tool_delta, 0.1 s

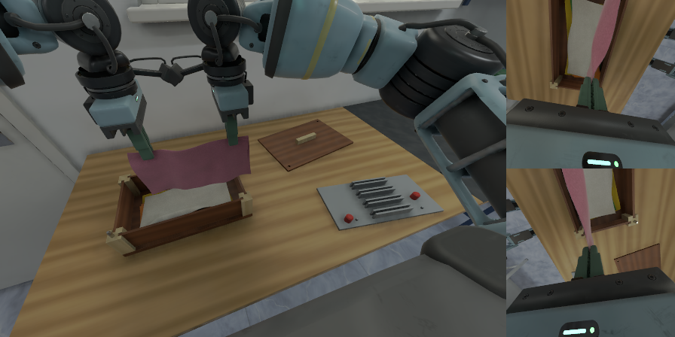R -45 238 330, 1 100 -1, -30 1 95, 2. L -212 237 282, -1 100 -1, 30 -1 -95, 2. Base. Head -18 45. Camera 486, 0 71 70, 100 0 0

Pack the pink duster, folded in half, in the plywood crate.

R500499500500500500498 L500501500500500500498 B501519499
